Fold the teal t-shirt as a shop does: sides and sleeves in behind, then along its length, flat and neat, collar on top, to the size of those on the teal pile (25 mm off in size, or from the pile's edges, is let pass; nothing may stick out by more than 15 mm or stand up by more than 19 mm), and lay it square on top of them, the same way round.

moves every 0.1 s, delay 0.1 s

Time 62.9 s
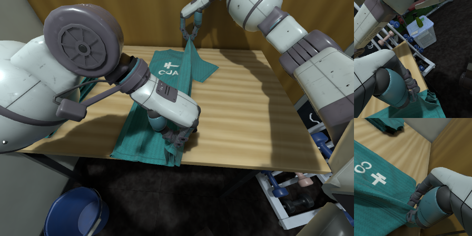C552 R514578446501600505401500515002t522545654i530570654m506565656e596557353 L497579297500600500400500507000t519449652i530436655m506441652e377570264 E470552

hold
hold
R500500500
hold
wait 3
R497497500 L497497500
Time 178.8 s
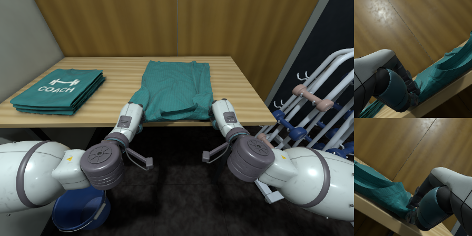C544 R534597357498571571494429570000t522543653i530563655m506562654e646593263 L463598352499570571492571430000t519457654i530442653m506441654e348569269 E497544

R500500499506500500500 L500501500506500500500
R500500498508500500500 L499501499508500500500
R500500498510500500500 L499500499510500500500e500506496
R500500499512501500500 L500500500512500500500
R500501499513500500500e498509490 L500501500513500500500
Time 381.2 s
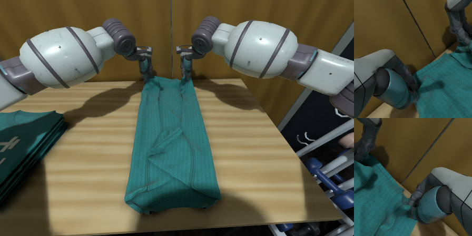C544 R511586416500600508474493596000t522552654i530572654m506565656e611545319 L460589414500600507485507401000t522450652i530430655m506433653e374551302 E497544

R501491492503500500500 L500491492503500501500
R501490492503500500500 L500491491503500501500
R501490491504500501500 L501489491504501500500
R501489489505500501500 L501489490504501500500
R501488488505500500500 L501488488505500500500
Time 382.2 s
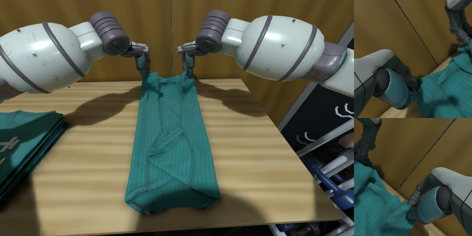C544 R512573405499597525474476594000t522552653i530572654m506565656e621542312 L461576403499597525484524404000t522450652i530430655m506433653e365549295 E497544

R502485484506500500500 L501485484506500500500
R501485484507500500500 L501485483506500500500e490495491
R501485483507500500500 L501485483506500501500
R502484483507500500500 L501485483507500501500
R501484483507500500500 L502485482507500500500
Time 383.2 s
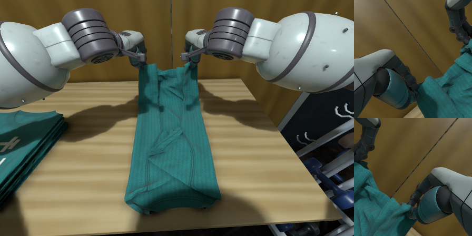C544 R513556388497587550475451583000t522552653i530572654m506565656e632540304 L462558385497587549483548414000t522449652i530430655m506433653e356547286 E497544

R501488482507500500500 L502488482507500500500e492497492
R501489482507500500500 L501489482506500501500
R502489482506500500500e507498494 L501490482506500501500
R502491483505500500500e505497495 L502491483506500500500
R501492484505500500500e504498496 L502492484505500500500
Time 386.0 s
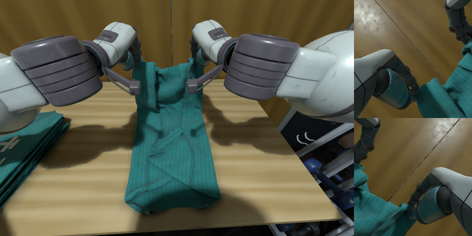C544 R515543364496570571476430567000t522552653i530573654m506565656e639541298 L464545362497571570482569430000t522449652i530430655m506433653e350548279 E497544

R500491500 L499491499
R501489500 L499490499
R501488500 L499489499500499501500e499491502
R501488499e500491500 L498488499
R501487499e499488500 L498487498
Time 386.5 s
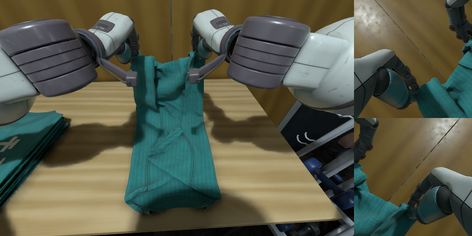C544 R516537364496570571476430568000t522552653i530573654m506565656e638537298 L464540362496571570482569430000t522449652i530430655m506433653e350544279 E497544

R501486499 L498486498
R501487498 L498486497
R501487497 L498488497
R502488497 L498489497
R501490497 L498489497
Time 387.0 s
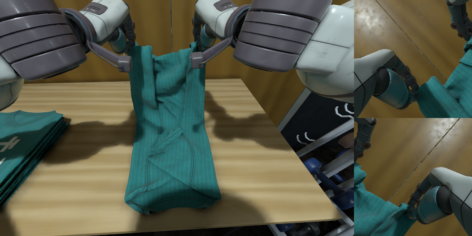C544 R516530363496570571476430567000t522552653i530573654m506565656e639533298 L463533360496571570483569430000t522449652i530430655m506433653e350541279 E497544

R501491497500501500500 L499491497
R501493498 L499494497
L499497499
R500499500
hold
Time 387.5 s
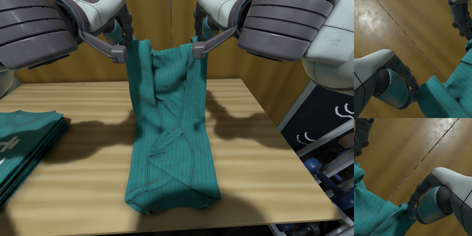C544 R517527362497570571476430568000t522552653i530573654m506565656e638532298 L462530359496571570483569430000t522449652i530430655m506433653e350539279 E497544

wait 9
B499500500
R500500501 L500499502
R500499502 L500499502 B498500500
R500500503 L500500503 B497500500
R500500504 L500500504 B496500500
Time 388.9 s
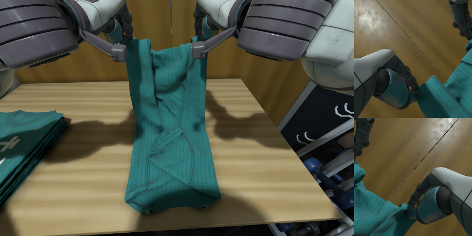C544 R517527363497570571476430568000t522552653i530573654m506565656e638532298 L462530360496571570483569430000t522449652i530430655m506433653e350539279 E497544

R500499504 L500500504 B495500500
R500499505 L500500505e500497500 B495500500
R499500505 L500500505 B494500500
R499500507 L500499506 B493500500
R500500508 L499500507 B493500500
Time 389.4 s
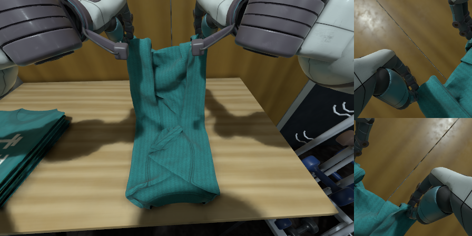C544 R516527365497570571476430568000t522552653i530573654m506565656e638532299 L462530363496571570483569430000t522449652i530430655m506433653e350539279 E497544

R500500508e500498500 L499499508 B492500500
R499500508 L500500509 B491500500
R499499508 L500500509 B491500500
R500500509 L499500509 B490500500
R500500511 L499500511 B489500500
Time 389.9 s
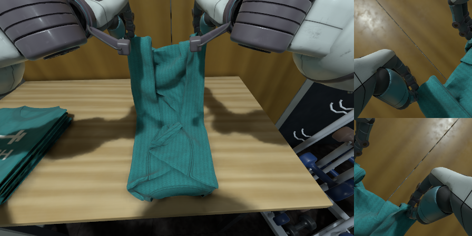C544 R516527370497570571476430568000t522552653i530573654m506565656e637533299 L462530368496571570483569430000t522449652i530430655m506433653e351540280 E497544

R499500511 L500500511 B489500500
R499499512 L500499511501500500500 B489500500
R499500513 L499500513 B488500500
R499500513 L499500513e501499502 B487500500
R500500513e499497501 L499499513 B486500500
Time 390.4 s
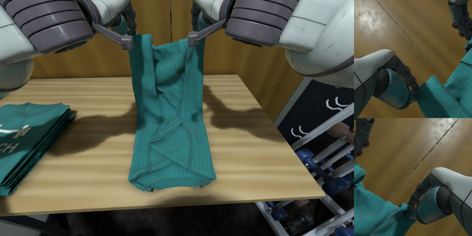C544 R516528377497570571476431568000t522552653i530573654m506565656e635534300 L461530374495571571483569430000t522449652i530430655m506433653e352540281 E497544

R500500513e499497501 L499498513 B486500500
R500499514e499501502 L499499514 B486500500
R498500515 L499500515 B486500500
R499501516 L499501516 B485500500
R499500515 L499500515 B484500500
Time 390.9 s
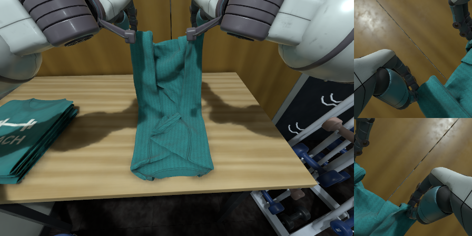C544 R515527385497570571476431568000t522552653i530573654m506565656e634534302 L461530382495571571483569430000t522449652i530430655m506433653e354541284 E497544

R499499515 L499499515 B484500500
R499499515 L499498515 B484500500
R499501517e497499503 L499500517e503499504 B484500499
R499501517 L499500517e505498505 B483500499
R499500516 L499499517e504500505 B483500500
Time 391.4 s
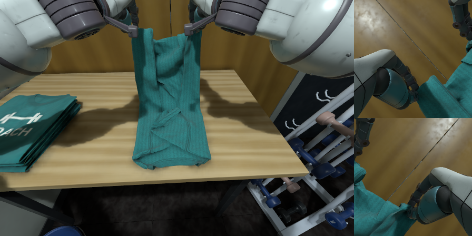C544 R515528394497570571476431568000t522552653i530573654m506565656e631534304 L460530391495571571482569430000t522449652i530430655m506433653e356541286 E497544

R499499516 L499500516e503501504 B483500500
R499499517 L499500517 B483500500
R499500518 L499500518 B483500500
R499501517 L499500517 B483500500
R499500517 L499500517 B482500500
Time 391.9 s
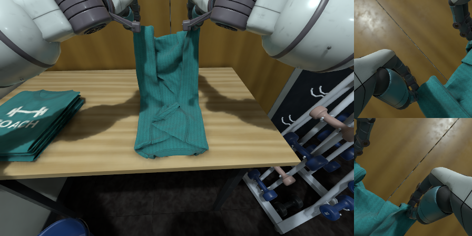C544 R514528403497570571476431568000t522552653i530573654m506565656e628535307 L460530401495571571482569430000t522449652i530430655m506433653e359541289 E497544

R499499517 L499500517 B482500500
R499499517e495498504 L499499517e504498505 B483500500
R499500518 L499499517 B483500500
R499500518 L499500518500500499500 B483500500
R499501517 L499500517 B483500500
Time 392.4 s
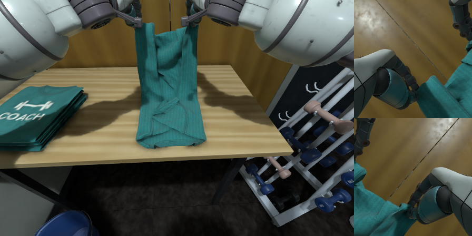C544 R513527413497570571476431568000t522552653i530573654m506565656e624534310 L459530410495571571482569430000t522449652i530430655m506433653e362541293 E497544

R499500516 L498499517 B483500500
R499500516 L499499516 B483500500
R499499516e494497504 L499500516 B483500500
R499500517 L499500517 B483500500
R499500516 L499500516 B484500500
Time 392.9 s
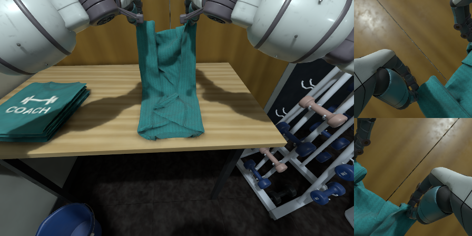C544 R513527422497570571476430568000t522552653i530573654m506565656e620534312 L458530420496571570483569430000t522449652i530430655m506433653e366542296 E497544

R499501516500499500500 L499500515e505497505 B484500500
R499500516 L499500516 B485500500
R499500515 L499499515 B485500500
R499499514 L499499514 B485500500
R500500514 L499499514 B486500500
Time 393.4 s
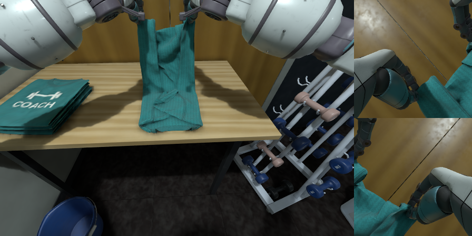C544 R512528431496571571476431568000t522552653i530573654m506565656e617535315 L458530428496571570483569430000t522449652i530430655m506433653e370541299 E497544

R499500513e495497503 L499500513 B487500500
R499500513 L499501514 B487500500
R499500513 L499500513 B487500500
R499500512 L500499512 B487500500
R500499512 L499499511 B488500500
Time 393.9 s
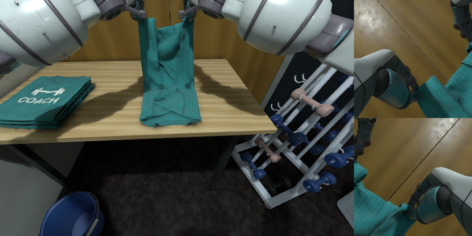C544 R512528438496571571476431568000t522552653i530573654m506565656e613534317 L457530435496571570483569430000t522449652i530430655m506433653e373541302 E497544

R500499511 L499500511e505496504 B489500500
R500500511 L499500511 B490500500
R499501510 L500500510 B490500500
R500501509 L500500509 B491500499
R499500508 L500499508 B491500499
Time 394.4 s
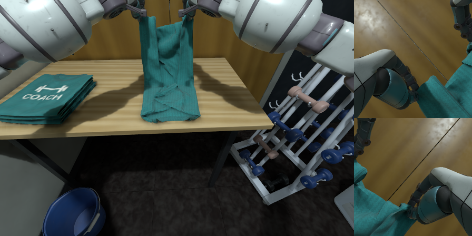C544 R511528444496571571476431568000t522552653i530573654m506565656e610534319 L457530441496571570483569430000t522449652i530430655m506433653e376540305 E497544

R499499508 L499500508 B492500500
R499500507 L499500507 B493500501
R500500506 L499500506 B494500500
R500500506 L500500506 B494500500
R500500505 L501500505 B495500500
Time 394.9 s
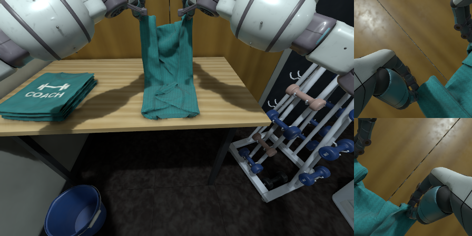C544 R511528448496570571476430568000t522552653i530573654m506565656e608534321 L457530445496571570483569430000t522449652i530430655m506433653e378540306 E497544

R500500504e498496501 L500500504 B496500500
R500500503 L499500504 B496500500
R499499503
R499500502 L500500501 B498500500
L500500502
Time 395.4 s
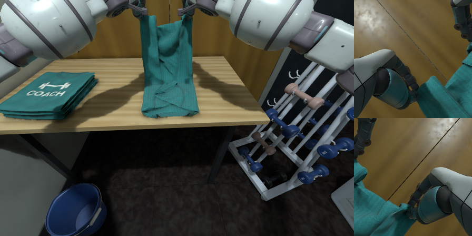C544 R511527450496570571476430568000t522552653i530573654m506565656e606533322 L457530447496571571483569430000t522449652i530430655m506433653e379540307 E497544

hold
hold
hold
hold
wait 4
R500503498 L500503498
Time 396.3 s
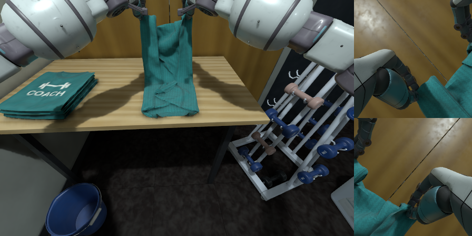C544 R511528450496570571476430568000t522552653i530573654m506565656e606533322 L457530447496571571483569430000t522449652i530430655m506433653e379540308 E497544

R500505496 L500505496
R501507495 L500507495
R501508494 L500508494
R501510493 L501510493501500500500
R501510492501500500500 L502510492
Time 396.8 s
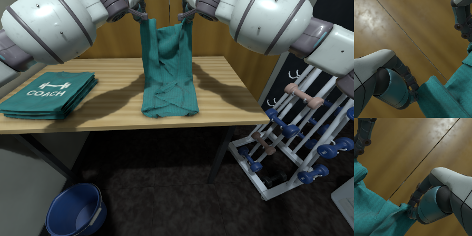C544 R511532447496570571476430568000t522552653i530573654m506565656e609536321 L457534445496570571483570430000t522449652i530430655m506433653e377543306 E497544

R501511491 L501512491
R501513490 L501511490
R501513489 L500513489
R501513488e508505495 L500513488501500500500e492507493
R501513487e508506495 L501513487
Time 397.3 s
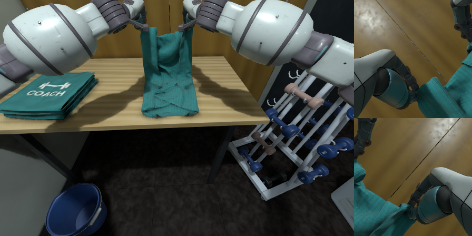C544 R512539442496570572476430567000t522552653i530573654m506565656e613541318 L457541439496570572483570431000t522449652i530430655m506433653e374548303 E497544

R501513486e508507495 L501514486
R501514486501500500500e509508494 L501515486
R501514486 L501513485
R501514484 L502514484500500500500
R501513483 L501515484
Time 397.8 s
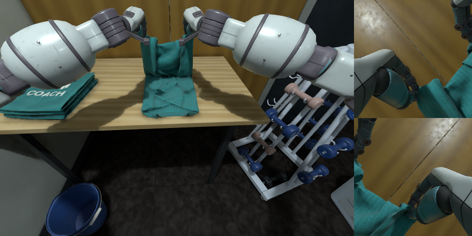C544 R512546434496569573476429566000t522552653i530573654m506565656e617546315 L458548431496569572483571431000t522449652i530430655m506433653e370553299 E497544

R501513483 L501514484501500500500
R501515484500500500500 L501514483
R501515484e508507493 L502514484e492507492
R501515484501500500500e508507493 L501515484e492506492
R501514484e508508493 L501515484e493507492
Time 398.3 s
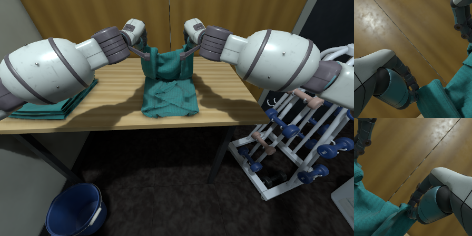C544 R513554425496568573476428565000t522552653i530573654m506565656e622551311 L459556422496568573483571432000t522449652i530430655m506433653e365558294 E497544

R501515484e507509493 L501515485500500500500e494509492
R500515485e506508494 L501515486e495509492
R501515486e506508494 L501515486e495509492
R501514486e506508494 L502515486500500500500e495508492
R501515486500500500500e506508494 L501514487501500500500e495508492
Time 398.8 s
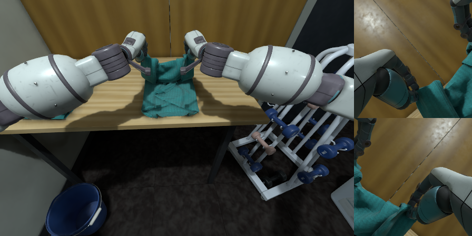C544 R514562416496568573476428565000t522552653i530573654m506565656e626556308 L459564414496568573483572433000t522449652i530430655m506433653e363563290 E497544

R500514487 L501514487
R501514488 L500514488
R501513489500500500500 L500513489
R501511490 L501512489
R500511490 L502511490
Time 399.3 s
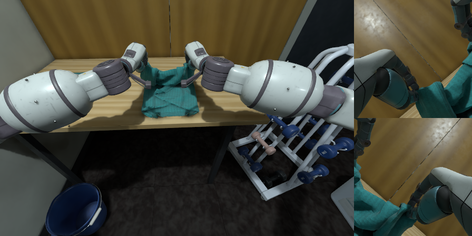C544 R514569410496568574476428565000t522552653i530573654m506565656e628560304 L460571407496567574483572433000t522449652i530430655m506433653e360568286 E497544

R501510490 L501510491
R501509492501500500500e504503496 L500510492
R500509493 L500508493
R500508494 L500508494e497501496
R500506495 L500506495e498500497
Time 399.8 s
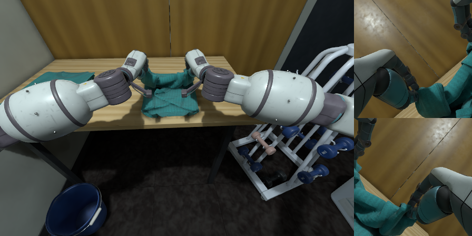C544 R514574406496567574476427564000t522552653i530573654m506565656e630563302 L460576403496567574483572433000t522449652i530430655m506433653e359570283 E497544

L500503497e499501498
R500501499 Le500501500
L500500500501500500500
hold
hold
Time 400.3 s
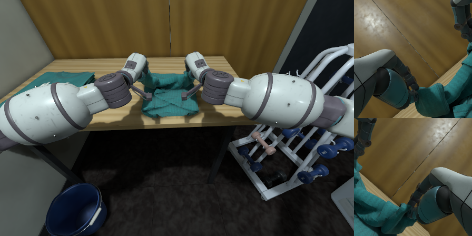C544 R514575405496567574476427564000t522552653i530573654m506565656e630563302 L460577402496567574483573434000t522449652i530430655m506433653e359571282 E497544

hold
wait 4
R500501498 L500502498
R500504496 L500504496
R501506494 L500506495
R501507493 L501507493
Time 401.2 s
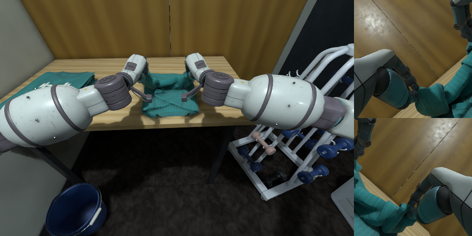C544 R514576403496567574476427564000t522552653i530573654m506565656e630564301 L460578400496567574483573434000t522449652i530430655m506433653e359572282 E497544

R501509492 L501509492
R501510491 L500510492
R500510491 L500511492e497501496
R500511491 L501511491499500501500e497501496
R500512491 L501511491e498504495
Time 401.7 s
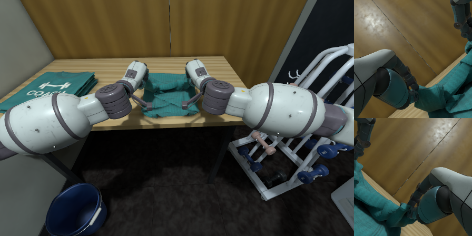C544 R515582399496567574476427564000t522552653i530573654m506565656e632567299 L461584396496567574482573433000t522449652i530430655m506433653e357574279 E497544

R500511491 L501512491e498506495
R500511492 L500512492e498506495
R500512493 L500511493e498505495
R501510493 L501510494
R501509494 L501510494
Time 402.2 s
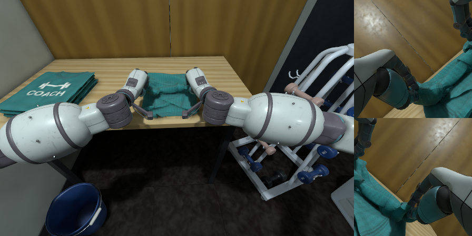C544 R515588394496567574476427564000t522552653i530573654m506565656e633570297 L461590392496567574482572433000t522449652i530430655m506433653e357577277 E497544

R501507496 L501507495
R500506497e500500500 L500505497
R500504498 L500504499
hold
hold
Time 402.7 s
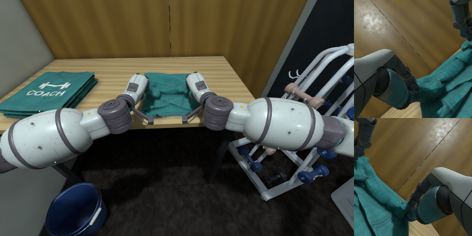C544 R515590393496567574476427564000t522552653i530573654m506565656e633571296 L461592390496567574482572433000t522449652i530430655m506433653e357578276 E497544

hold
hold
hold
hold
hold
hold
R500500501
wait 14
L500500499
R500501499499500500500t500509496i500496498m500497497 L500500499499500499500t500494498i500506498m500499500
R500501498498500500500t500494499i500505500m500509499 L500501499498500499500t500507500i500495499m500490501
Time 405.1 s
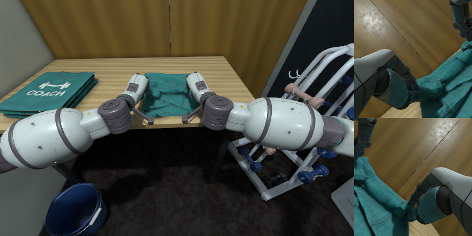C544 R515590393496567574476427564000t522552653i530573654m506565656e633571296 L461592390496567574482572433000t522449652i530430655m506433653e357578275 E497544

R500500498497500500500t499479500i500514500m500520499 L500501498497500500500t499520501i500484500m500481501
R500500499496500500500t499475501i500515501m500517500 L500500498497500500500t499523501i500481500m500481501
R500499498496500499500t500481501i500511501m500515500 L501499498497500500500
R500498498496500499500t500491500 L501498498496500500500
R500498498496500500500 L500498498496500500500
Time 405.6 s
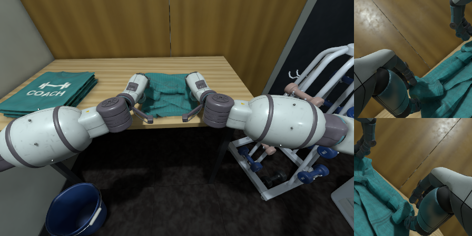C544 R515590392497572570475432569039t521528654i530589655m506587654e633569297 L461593389496571570483568429040t521472653i530411654m506411655e356577276 E497544

R500498498497500500500 L500498498496500499500
R500498498497500500500 L500498498497500499500
R500498499497500500500 L500498498497500500500
R501498499497500500500 L500498498497500500500
R501498498497500500500 L501498499497500500500e499492503
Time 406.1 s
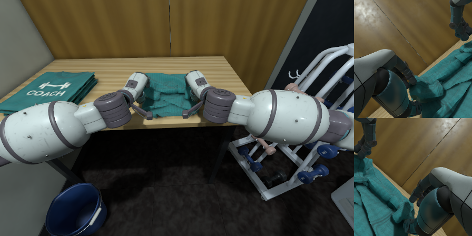C544 R515590391496576565475436573042t521527653i530589655m506589654e633567298 L461592388497576565483564425042t521473653i530411654m506411655e356574277 E497544

R500498498497500500500 L500498499497500500500
R500498499497500500500 L500498498497500500500
R500498499497500500500 L500498498497500500500
R500498499 L500497499
R500498499498500499500 L500497499498500500500
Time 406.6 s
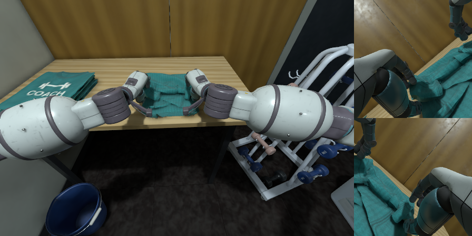C544 R515589390496579561475440576042t521526653i530589655m506589654e634565298 L461591387497579561484560422042t521473653i530411654m506411655e356572278 E497544

R500498499497500499500 L500498499497500500500
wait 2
L500500500
hold
R500499500 L500499500
R500497499498500500500 L500497499498500500500
